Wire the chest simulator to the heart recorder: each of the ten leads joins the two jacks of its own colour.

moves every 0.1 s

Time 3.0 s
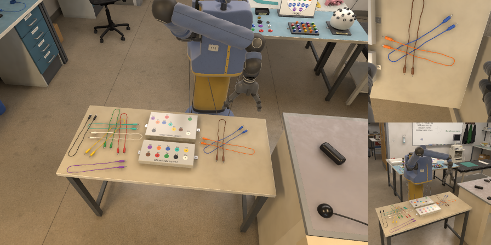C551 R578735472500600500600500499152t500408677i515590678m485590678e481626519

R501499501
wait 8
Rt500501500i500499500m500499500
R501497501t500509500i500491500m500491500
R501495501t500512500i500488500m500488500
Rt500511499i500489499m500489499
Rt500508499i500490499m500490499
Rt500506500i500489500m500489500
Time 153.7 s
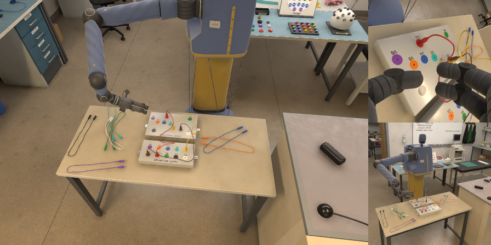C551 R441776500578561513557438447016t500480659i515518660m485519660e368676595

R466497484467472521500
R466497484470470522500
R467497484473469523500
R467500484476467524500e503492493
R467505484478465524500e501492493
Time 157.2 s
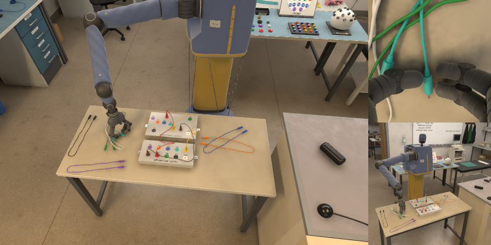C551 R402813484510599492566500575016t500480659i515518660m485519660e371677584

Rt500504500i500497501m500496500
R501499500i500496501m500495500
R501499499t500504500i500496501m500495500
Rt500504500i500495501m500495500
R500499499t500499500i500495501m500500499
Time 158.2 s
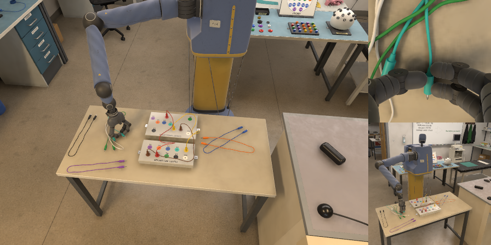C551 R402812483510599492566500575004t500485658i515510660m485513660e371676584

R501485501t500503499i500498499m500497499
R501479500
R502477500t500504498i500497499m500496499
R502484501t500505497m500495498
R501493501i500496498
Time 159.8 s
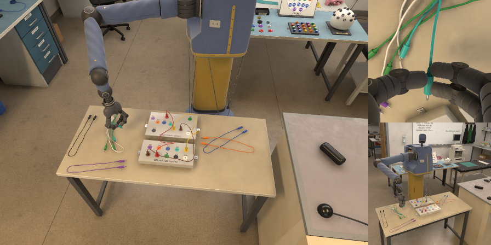C551 R401788484509599491566500575003t500486659i515510660m485512661e369672592

R489434508498506498500t500512493e494489528
R486433511496509496500i500490495m500489495e494491535
R484433512494513493500t500513492m500489494
R483434513493516491500i500489494m500488494
R483434513492520489500t500514491
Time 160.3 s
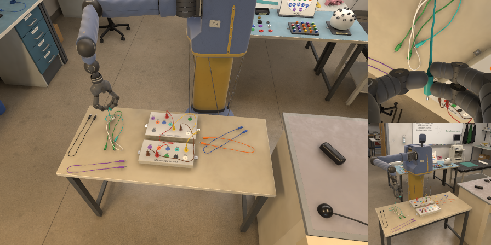C551 R392753489517596478581500558002t500486659i515509661m485512661e365669613

R483434513491522486500
R483435514490523483500t500515491i500488493m500487493
R482435514489524481500e501516551
R482435514490525478500t500516490i500487492m500486492e503518547
R483435513490525476500e505520544
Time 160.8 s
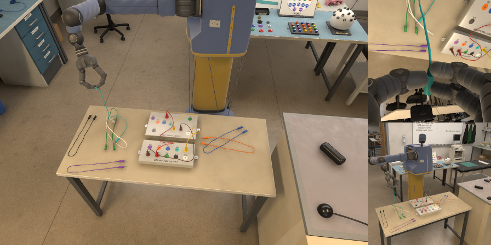C551 R383719495531582451595476520002t500486659i515509661m485512661e365676639

R483435513491524474500e506521538
R484436513492522472500t500517488i500486491m500485491e507522533
R486434511492520470500e507522527
R489434509493518470500e506521519
R493432506493516471500t500518488i500485491m500484491e505519513
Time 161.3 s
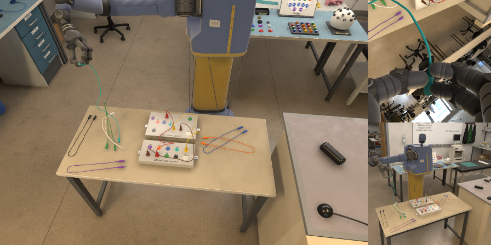C551 R376688500542557429577436494002t500486659i515509661m485512661e368687655

R496433504494514471500e504517508
R499433503495511472500t500519487i500484490m500483490e502512502
R501432501495508475500e501510496
R502431500496507478500t500520486m500482490e498504489
R501431500497505481500e497497486
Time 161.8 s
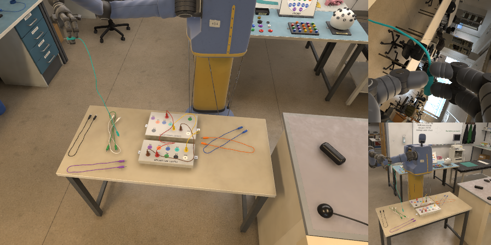C551 R374649500547529417534407487002t500486659i515509661m485512661e368692654

R502431500497503486500t500521485i500483489m500481489e495489482
R502432501498502490500e494483478
R502435501499501494500e494477475
R502443501m500482489e495475475
R503465501t500519488i500485491m500484491
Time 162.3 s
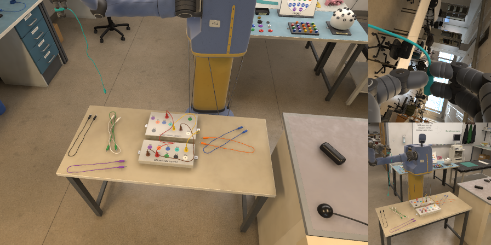C551 R374617500548521415522403488002t500486659i515509661m485512661e365681641

hold
hold
R501499502499500500500t500519487m500483490
hold
hold
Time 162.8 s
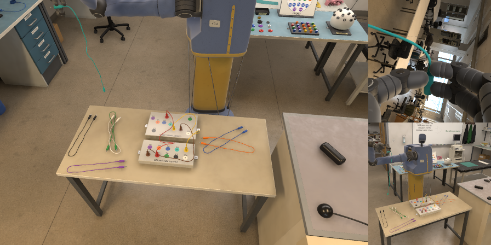C551 R374617500548521415522403489002t500487660i515509661m485512661e365680640

hold
hold
hold
hold
hold
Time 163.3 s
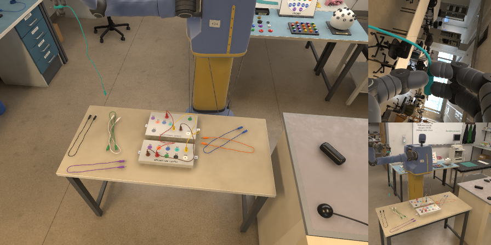C551 R374617500548521415522403489002t500487660i515509661m485512661e365680640

hold
hold
hold
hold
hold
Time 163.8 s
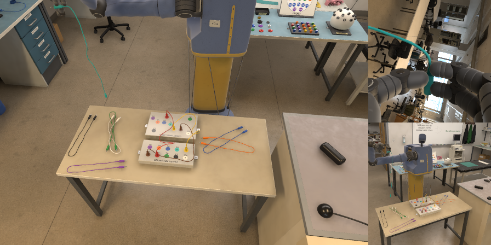C551 R374617500548521415522403489002t500487660i515509661m485512661e365680640

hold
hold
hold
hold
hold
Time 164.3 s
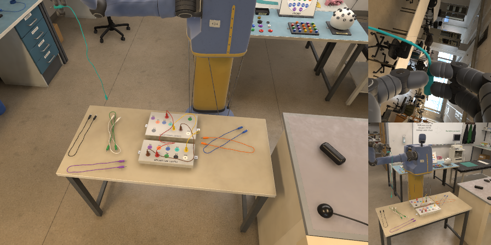C551 R374617500548521415522403489002t500487660i515509661m485512661e365680640

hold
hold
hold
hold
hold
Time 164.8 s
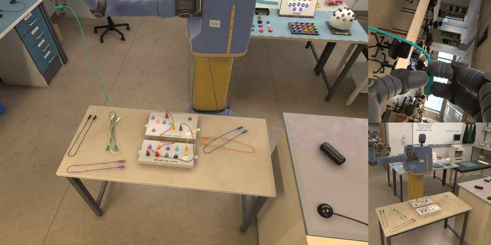C551 R374617500548521415522403489002t500487660i515509661m485512661e365680640

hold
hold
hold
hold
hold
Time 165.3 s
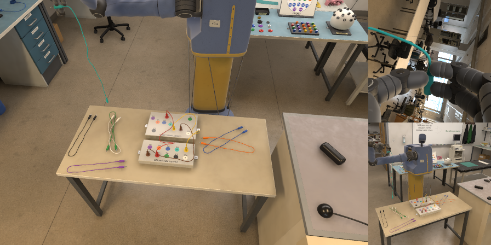C551 R374617500548521415522403489002t500487660i515509661m485512661e365680640

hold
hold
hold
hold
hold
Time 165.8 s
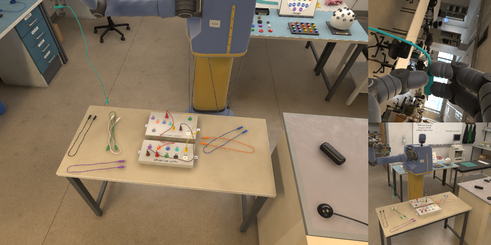C551 R374617500548521415522403489002t500487660i515509661m485512661e365680640

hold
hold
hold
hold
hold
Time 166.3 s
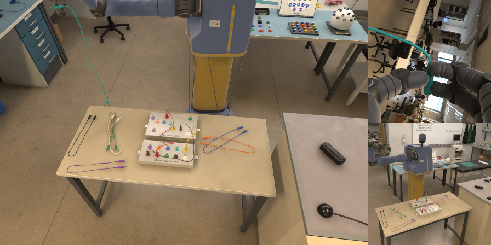C551 R374617500548521415522403489002t500487660i515509661m485512661e365680640

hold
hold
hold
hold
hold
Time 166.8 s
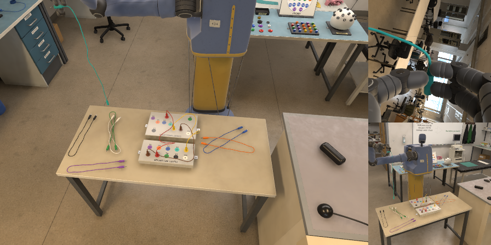C551 R374617500548521415522403489002t500487660i515509661m485512661e365680640

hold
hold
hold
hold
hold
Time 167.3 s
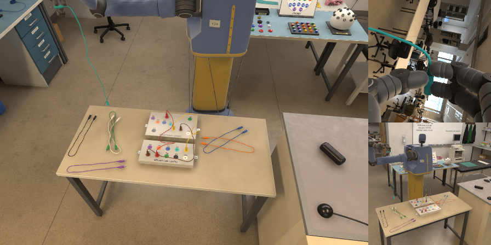C551 R374617500548521415522403489002t500487660i515509661m485512661e365680640

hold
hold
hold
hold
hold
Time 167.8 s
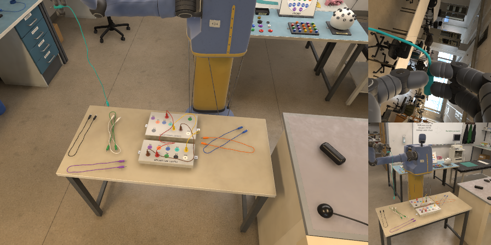C551 R374617500548521415522403489002t500487660i515509661m485512661e365680640

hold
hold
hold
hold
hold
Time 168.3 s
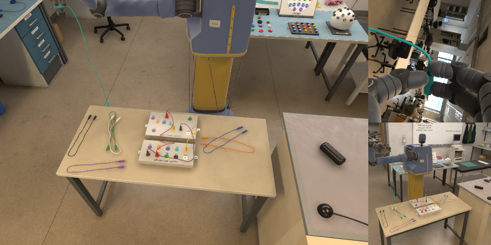C551 R374617500548521415522403489002t500487660i515509661m485512661e365680640

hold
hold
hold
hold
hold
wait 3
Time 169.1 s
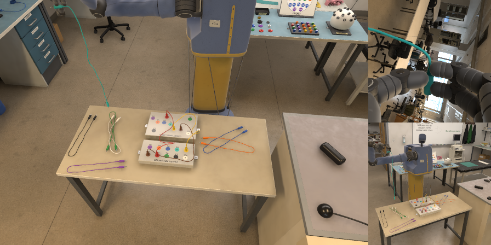C551 R374617500548521415522403489002t500487660i515509661m485512661e365680640

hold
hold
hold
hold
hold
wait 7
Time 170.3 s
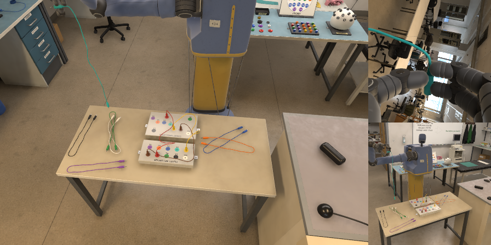C551 R374617500548521415522403489002t500487660i515509661m485512661e365680640

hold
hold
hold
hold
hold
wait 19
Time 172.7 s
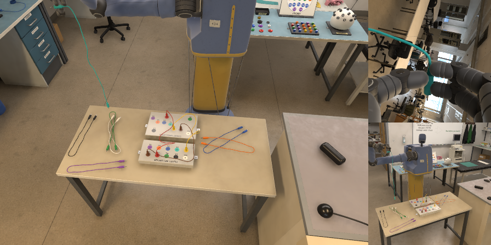C551 R374617500548521415522403489002t500487660i515509661m485512661e365680640

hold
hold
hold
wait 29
R517498496
R535498489
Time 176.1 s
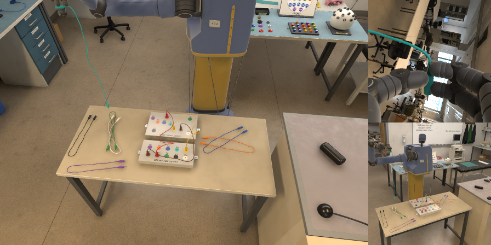C551 R378617499548521415522403489002t500487660i515509661m485512661e365680640

R551498483
R558498480t500520486i500483490m500482490
R562498479t500522484i500482488m500480488e499498493
R563498479t500524482i500480487m500478487e499496491
R563498479500499499500t500525481i500479486m500477486e498491488
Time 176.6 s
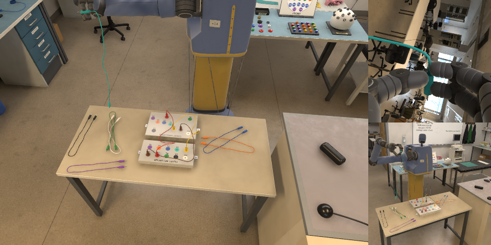C551 R409616487548521415522403488001t500487660i515509661m485512661e365678637

R564499478501498499500e499487485
R564498478502498498500e499484480
R564497478502498498500
R563498479502497498500
R563499479503497498500
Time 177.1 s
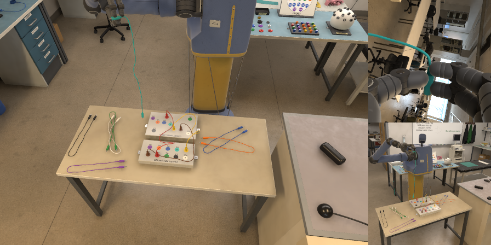C551 R442616475552523418520403485001t500487660i515509661m485512661e364667625

R563498478503497498500
R563498478503496498500i500480486m500478486
R563498478504496497500t500521484i500482488m500481488
R563498479504496496500t500522484m500480488e508473465
R563498479504496497500e510471464
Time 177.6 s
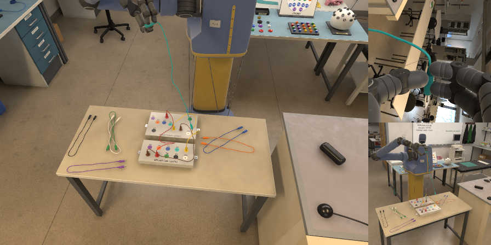C551 R475617463558527423516404479001t500487660i515509661m485512661e367651605

R562497479504496497500e512472462
R562497478505495496500t500525481i500480486m500478486e515473459
R562498478505495496500t500525480i500479485m500477485e517476458
R562498478505495496500e519478457
R562498478505495496500e522479456
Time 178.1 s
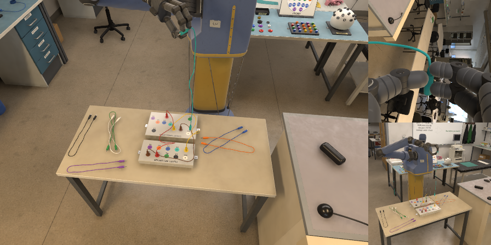C551 R507616451566530432512405470001t500487660i515509661m485512661e377634581

R562499478505495495500e524481456
R562498479505495495500e526484456
R562498479505495495500e528486455
R562498478505495495500e531488455
R563498478505494495500e533490455
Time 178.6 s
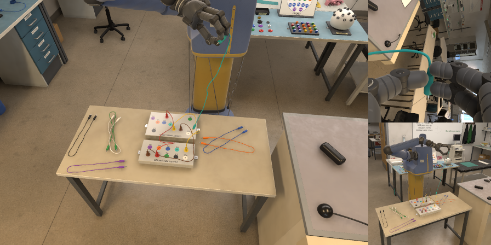C551 R540616439575531442508408461001t500487660i515509661m485512661e393623556

R562499478505494495500e535492456
R562499478505495495500e536495456
R561502479505495495500e537500457
R557514481505495495500e533509460
R549528483504495495500e527518465
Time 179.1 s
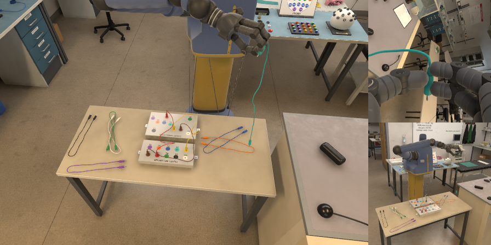C551 R572621427583530453505412452001t500487660i515509661m485512661e413620533

R532546488504496495500e512530474
R516558495504496495500e499540483
R504563499504495495500e492545489
R500565501504495495500t500523483i500481487m500479487e491546492
R499566501504496496500t500521484i500482488m500481488e491545494
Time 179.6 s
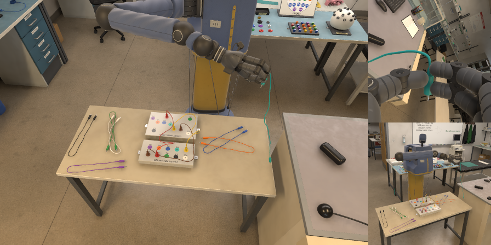C551 R578652425589527462502416446001t500487660i515509661m485512661e415638524

R498566502504496496500t500519487i500484490m500483490e491546496
R493564504504496496500e490543500
R486563505503496496500e485542506
R478560507503497497500e482539511
R473558509503497497500e480536515
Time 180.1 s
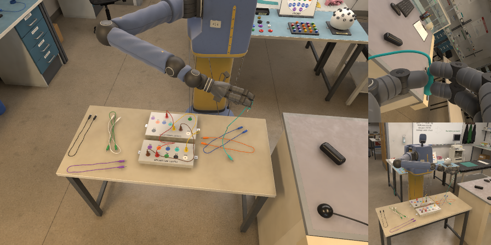C551 R570686427592523469500420440001t500487660i515509661m485512661e408659525

R469556510502497498500e479533518
R468556510502497498500e480531518
R468554510502498498500
R468555510502498499500
R468555511e484525520
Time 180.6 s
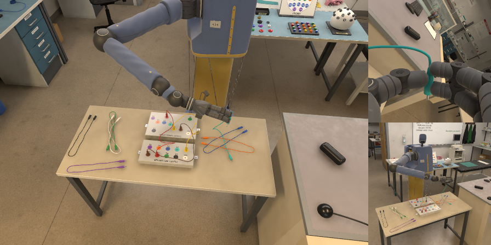C551 R553716432594521474500422438001t500487660i515509661m485512661e398675535

R467554511e486522519
R467554511e488520517
R466555511502502499500e488523519
R461547513512512498500e480520531
R454539516523522496500e473515543
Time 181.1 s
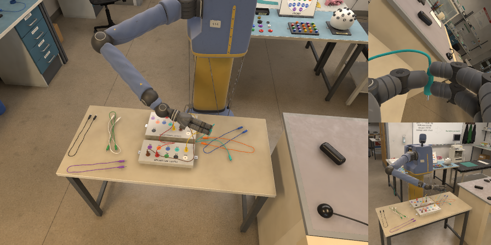C551 R533743437591522466491430429001t500487660i515509661m485512662e390685547

R451535519527528492500t500520485i500483489m500482489e471515550
R451534519525530488500t500523483i500481487m500480487e475516549
R451537518523530483500t500525481i500480486m500478486e479519547
R452538517520530479500t500525480i500479485m500477485e485522541
R453540516516527477500
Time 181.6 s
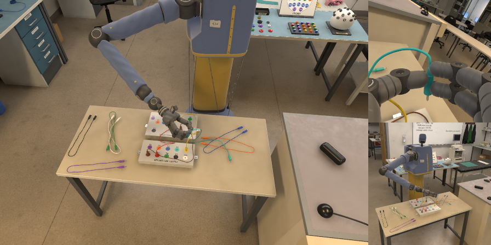C551 R508761444573522435442470424001t500487660i515509661m485512661e377694572

R456543516512524477500
R464547513507517482500
R474548510503511488500e505527504
R487544505501505494500e508523495
R497535502500502498500
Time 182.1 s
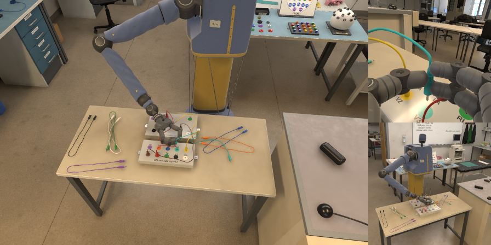C551 R491787449558514420419499441001t500487660i515509661m485512661e377707579

R502519500
hold
R501498501
hold
hold
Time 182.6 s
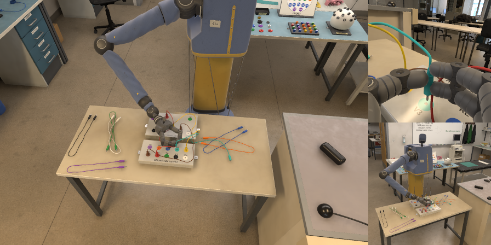C551 R491790449558514419419499442001t500487660i515509661m485512661e379710578

hold
hold
hold
hold
hold
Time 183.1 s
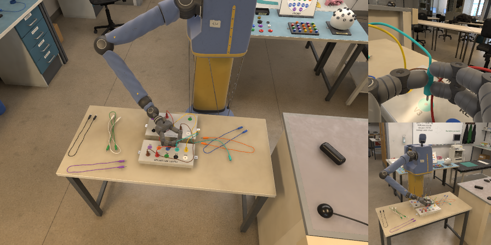C551 R491790449558514419419499442001t500487660i515509661m485512661e379710578

hold
hold
hold
hold
hold
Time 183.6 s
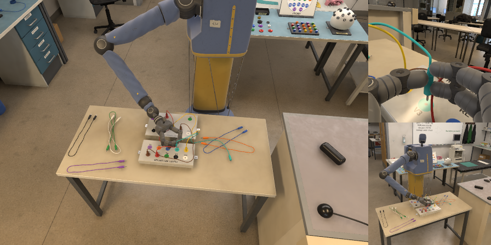C551 R491790449558514420419499442001t500487660i515509661m485512661e379710578

R503505499
R505510498
R505509497
R503504498
R503503498
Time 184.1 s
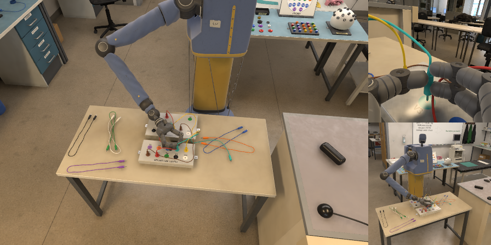C551 R492794448558514420419499442001t500487660i515509661m485512661e381713576

R503503499
R502503500
R500503501
R500503502
R501501501
